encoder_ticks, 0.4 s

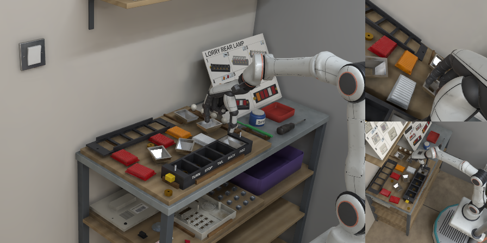R joints 13 11 99 7 40 -37, 688 -81 98, 1 1 -100, 100 4 1, 59, tips 21 11 177, 21 122 178, 9 62 105, -14 57 94, -30 55 85. Torso joints 384. Camera -462 1258 969, 63 -63 -45, -68 -73 7
2193,2174,3178,2129,2503,1631,59,21,11,177,21,122,178,9,62,105,-14,57,94,-30,55,85,384

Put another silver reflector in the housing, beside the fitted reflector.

2172,2342,2960,2042,2532,1739,59,21,11,177,21,122,178,9,62,105,-14,57,94,-30,56,84,384
